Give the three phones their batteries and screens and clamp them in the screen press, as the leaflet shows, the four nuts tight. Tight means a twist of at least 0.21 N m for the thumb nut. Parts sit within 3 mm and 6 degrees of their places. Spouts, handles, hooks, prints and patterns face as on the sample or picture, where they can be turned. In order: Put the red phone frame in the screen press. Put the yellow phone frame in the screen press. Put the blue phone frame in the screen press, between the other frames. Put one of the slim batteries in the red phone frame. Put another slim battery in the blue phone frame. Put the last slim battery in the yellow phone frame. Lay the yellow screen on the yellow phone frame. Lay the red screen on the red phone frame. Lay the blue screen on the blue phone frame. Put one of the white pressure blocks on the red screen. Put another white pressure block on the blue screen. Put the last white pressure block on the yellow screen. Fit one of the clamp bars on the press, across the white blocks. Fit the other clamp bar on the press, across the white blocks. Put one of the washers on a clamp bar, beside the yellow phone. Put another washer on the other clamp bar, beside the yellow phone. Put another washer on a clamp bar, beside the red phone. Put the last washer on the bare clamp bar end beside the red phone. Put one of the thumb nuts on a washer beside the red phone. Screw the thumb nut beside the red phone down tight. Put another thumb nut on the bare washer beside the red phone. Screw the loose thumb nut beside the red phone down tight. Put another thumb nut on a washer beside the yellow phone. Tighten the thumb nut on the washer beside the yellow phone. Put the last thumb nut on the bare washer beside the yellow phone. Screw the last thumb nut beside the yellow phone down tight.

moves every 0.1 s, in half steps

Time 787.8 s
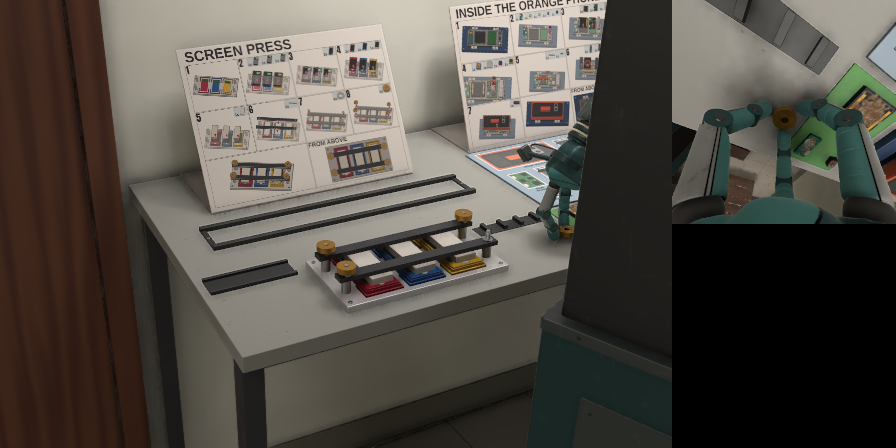C527 R601678591500600500590500543036t500475653i523513653m476514652e618603535

Rt500506500i495497500m504498500
Ri495497500m504498500
Rm504498500
Rt500503499i495497498m503498499
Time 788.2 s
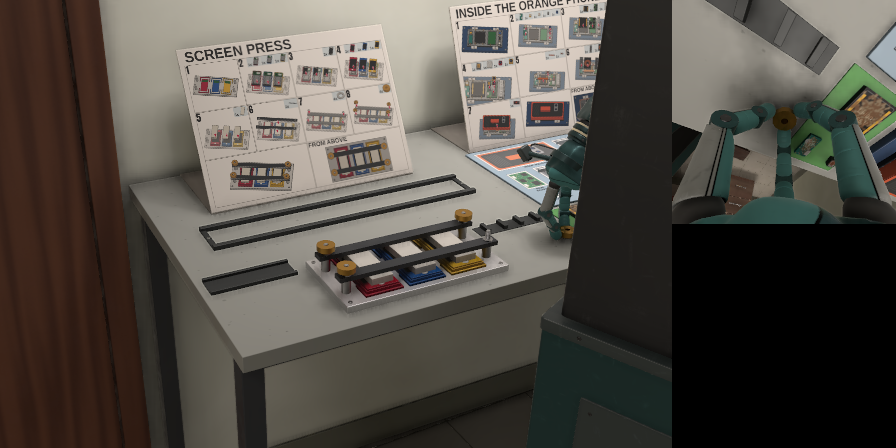C527 R601678591500600500590500543027t500479653i519511653m480511652e618603535

Rt500509496i489494494m509495495
R500498500t500511494i486492492m512493493
R500484500t500508496i490494495m509495495
R500466500503500501500m509495496
